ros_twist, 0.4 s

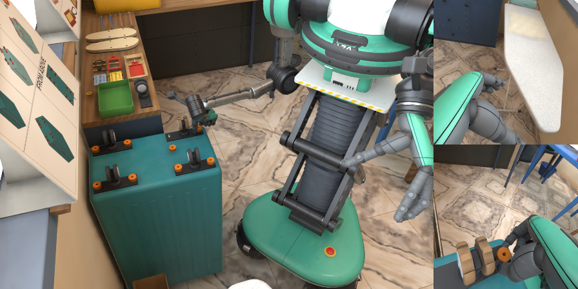R 197 -435 732, 4 -26 -97, -99 -14 0, 11, tips 15 28 125, 16 63 126, 6 43 74, -10 40 66, -21 39 60. L 483 211 1110, 59 -40 -70, -36 -91 21, 96, tips 15 12 123, 21 -106 124, 4 -106 125, -13 -107 122, -28 -104 102. Base. Camera 944 231 1568, -58 -45 -68, -60 80 -2

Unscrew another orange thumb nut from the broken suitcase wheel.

right_twist: {linear: {x: -0.001, y: -0.004, z: -0.001}, angular: {x: -0.02, y: 0.02, z: 1.64}}
right_gripper: {position: 0.000}
right_thumb: {thumb_x: 0.000, thumb_y: 0.023, thumb_z: -0.007}
right_index: {index_x: 0.002, index_y: -0.021, index_z: -0.009}
right_middle: {middle_x: 0.002, middle_y: 0.000, middle_z: -0.013}
right_ring: {ring_x: 0.000, ring_y: 0.000, ring_z: -0.011}
right_little: {little_x: 0.002, little_y: 0.003, little_z: -0.008}
left_twist: {linear: {x: 0.000, y: 0.000, z: 0.000}, angular: {x: 0.00, y: 0.00, z: 0.00}}
left_gripper: {position: 0.096}
left_thumb: {thumb_x: 0.000, thumb_y: 0.000, thumb_z: 0.000}
left_index: {index_x: 0.000, index_y: 0.000, index_z: 0.000}
left_middle: {middle_x: 0.000, middle_y: 0.000, middle_z: 0.000}
left_ring: {ring_x: 0.000, ring_y: 0.000, ring_z: 0.000}
left_little: {little_x: 0.000, little_y: 0.000, little_z: 0.000}
cmd_vel: {linear: {x: 0.000, y: 0.000}, angular: {z: 0.000}}
